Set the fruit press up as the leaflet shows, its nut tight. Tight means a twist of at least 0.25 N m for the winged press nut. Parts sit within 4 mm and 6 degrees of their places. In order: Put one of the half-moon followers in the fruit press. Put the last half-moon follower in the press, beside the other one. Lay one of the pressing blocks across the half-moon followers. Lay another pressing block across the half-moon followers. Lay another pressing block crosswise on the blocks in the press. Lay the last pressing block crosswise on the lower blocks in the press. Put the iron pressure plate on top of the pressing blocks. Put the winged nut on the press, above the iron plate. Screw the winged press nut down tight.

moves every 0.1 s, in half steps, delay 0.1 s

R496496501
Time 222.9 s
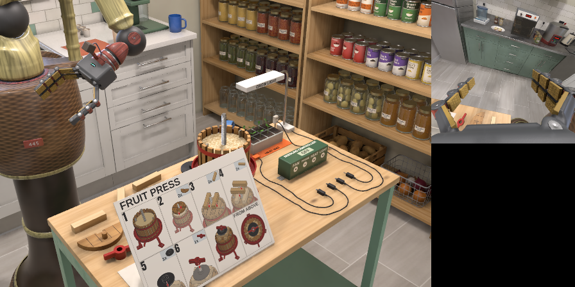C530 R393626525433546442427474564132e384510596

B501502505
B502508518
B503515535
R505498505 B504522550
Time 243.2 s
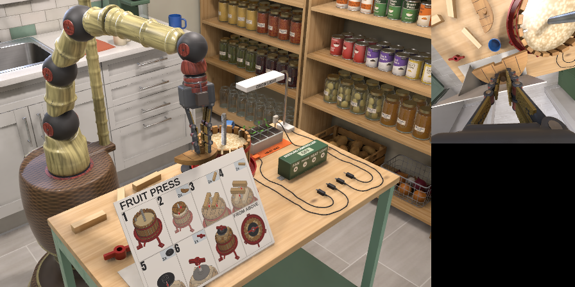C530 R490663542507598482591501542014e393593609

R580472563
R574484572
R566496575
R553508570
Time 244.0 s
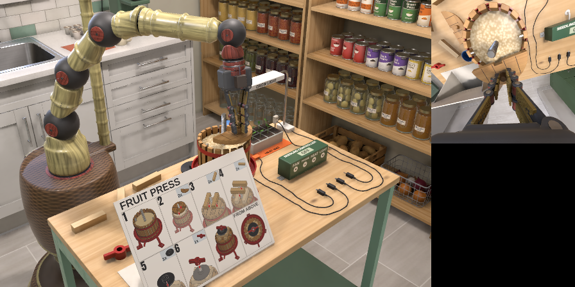C530 R514662566507598482591501542014e410599614

hold
R496496501
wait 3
R496494499
hold
hold
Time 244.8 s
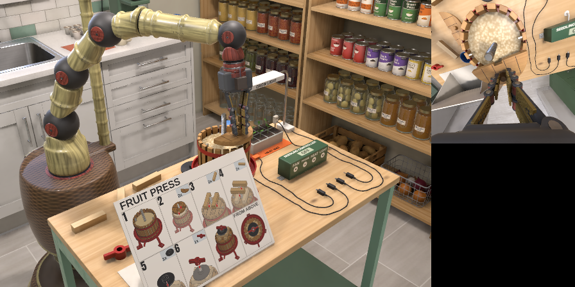C530 R515664567508598483591500542014e410600614

hold
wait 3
R489502508500504500500
R480508516500506500500
R477510520500508500500
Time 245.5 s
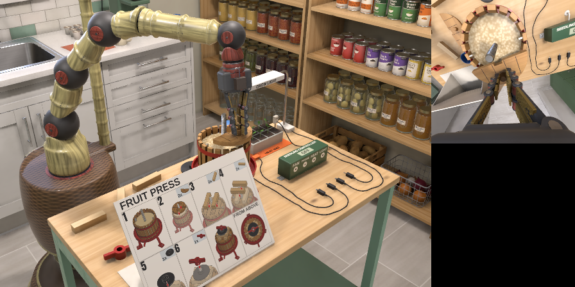C530 R514664567507598483591500541014e409599614

R479510518502508500500
R484516513
R487524508502504502500
R493526505
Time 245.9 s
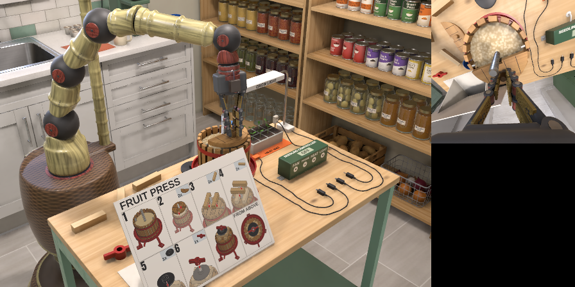C530 R510668571506598483593500536014e406597616

R496526503
R496522501
R496516499
R496506499
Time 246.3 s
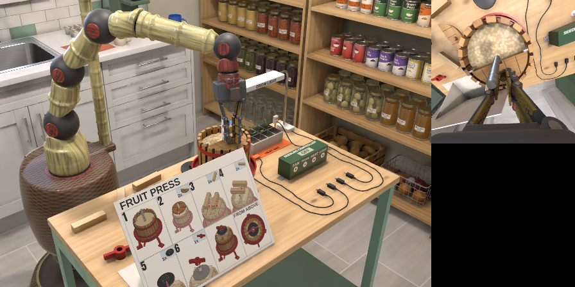C530 R510674572506598483594501535014e406598616

R496502501
hold
hold
R498500500500500500511
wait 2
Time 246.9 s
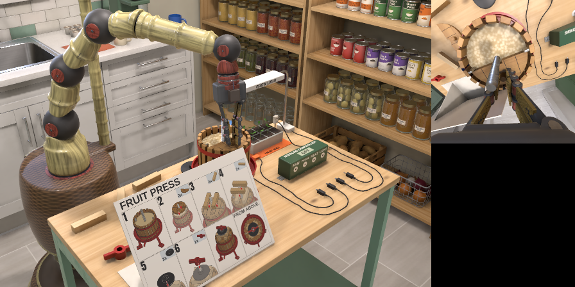C530 R510675571506598483594501535014e406598616

hold
hold
hold
R496488501
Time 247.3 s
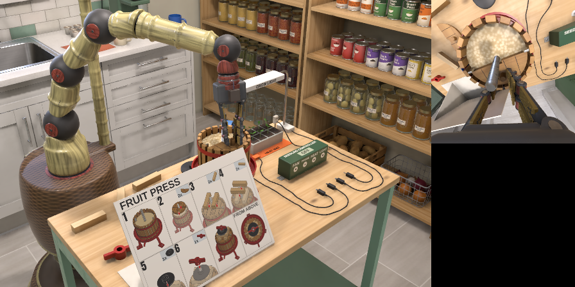C530 R510675571506598483594500535025e406598616

R494470503
R494452503
R495448505
R494462503
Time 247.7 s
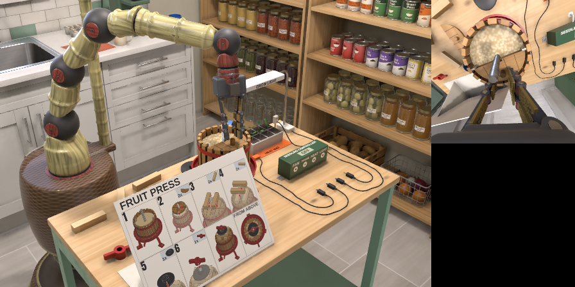C530 R510669572506598483594501535026e406597617

hold
R498494500
R498496500
hold
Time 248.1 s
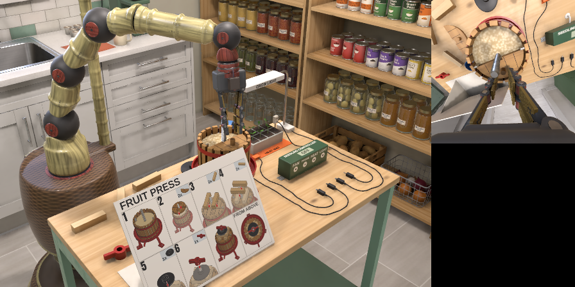C530 R510666572506598483594501535026e405597617

hold
R483484487498504498533
R464476472498508500500
R435474465498514500500
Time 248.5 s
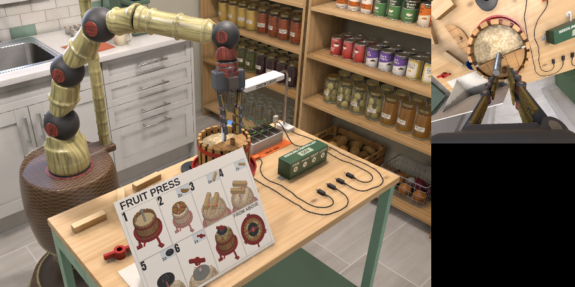C530 R508664571506598482594501534026e405597617

R410484465498518500500
R394496474496522501500
R387508484496524501500
R389524496496526503500
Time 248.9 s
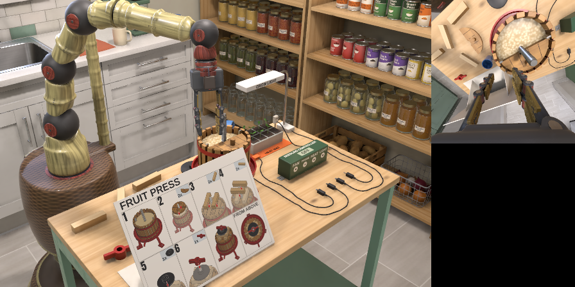C530 R489663564503598480598501520050e392591618

R393536505496528503500
R403552513494528503500
R412566520494528501500
R429580525494528501500
